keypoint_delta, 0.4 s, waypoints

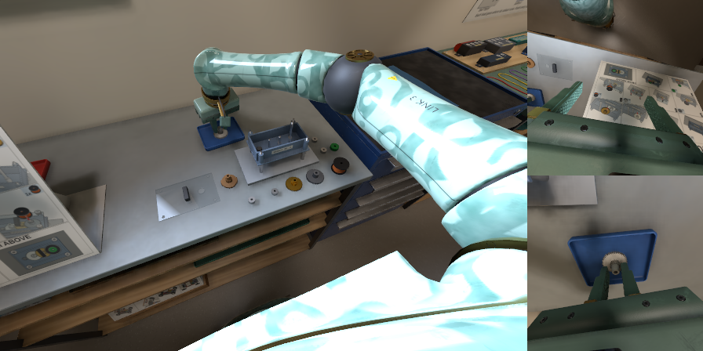R -138 423 481, -14 97 21, -84 0 -55, 22. L -422 173 88, 1 100 0, -94 1 -35, 110. Base. Head -21 55. Camera 1279, 0 82 57, 100 0 0

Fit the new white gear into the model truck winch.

R500501500488500492512500508 L500500500 B500500500
